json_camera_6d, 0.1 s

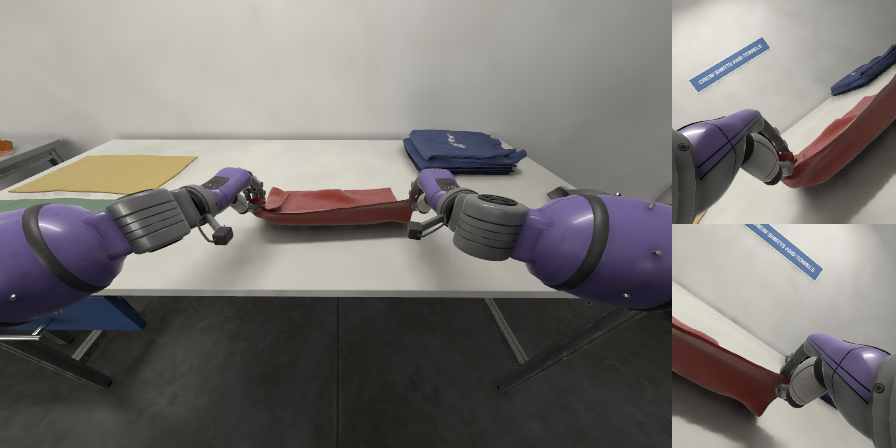R 178 -49 501, 0 25 97, 0 -97 25, 0, tips 16 41 122, 20 57 125, 4 56 124, -12 52 122. L -176 -48 500, 15 27 95, -21 95 -24, 4, tips 17 -39 123, 21 -59 125, 4 -57 124, -12 -54 122. Base. Head 0 40. Camera 1167, 0 -77 -64
{"right": {"position": [0.178, -0.049, 0.501], "rotation": [-1.000, -0.003, -0.003, 0.002, -0.967, 0.254], "gripper": 0.000, "thumb": [0.016, 0.041, 0.122], "index": [0.020, 0.057, 0.125], "middle": [0.004, 0.056, 0.124], "ring": [-0.012, 0.052, 0.122]}, "left": {"position": [-0.176, -0.048, 0.500], "rotation": [0.966, 0.169, -0.196, -0.214, 0.948, -0.236], "gripper": 0.004, "thumb": [0.017, -0.039, 0.123], "index": [0.021, -0.059, 0.125], "middle": [0.004, -0.057, 0.124], "ring": [-0.012, -0.054, 0.122]}, "base": [0.000, 0.000, 0.000], "head": [-0.001, 0.697]}

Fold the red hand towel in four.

{"right": {"position": [0.178, -0.030, 0.498], "rotation": [-1.000, 0.000, -0.001, 0.000, -0.974, 0.228], "gripper": 0.000, "thumb": [0.017, 0.052, 0.118], "index": [0.020, 0.047, 0.122], "middle": [0.004, 0.055, 0.123], "ring": [-0.012, 0.052, 0.122]}, "left": {"position": [-0.176, -0.029, 0.498], "rotation": [0.971, 0.156, -0.183, -0.198, 0.950, -0.243], "gripper": 0.000, "thumb": [0.017, -0.054, 0.117], "index": [0.020, -0.049, 0.121], "middle": [0.004, -0.054, 0.123], "ring": [-0.012, -0.055, 0.121]}, "base": [0.000, 0.000, 0.000], "head": [-0.001, 0.697]}
